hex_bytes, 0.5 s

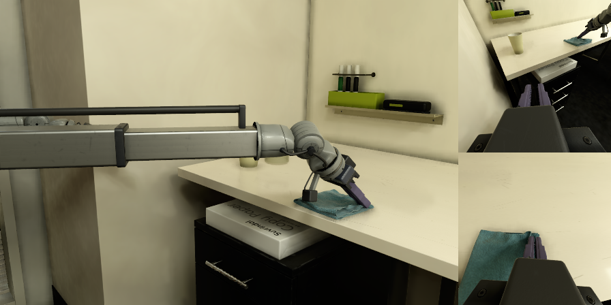R 307 309 855, 64 68 35, 48 0 -88, 2. L -292 243 1085, 89 41 21, 23 0 -97, 14. Camera 1068, 0 22 98, 100 0 0

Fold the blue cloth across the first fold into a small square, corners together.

8A67FF7BE7FA8EF7F7EFA800800800800800800D36
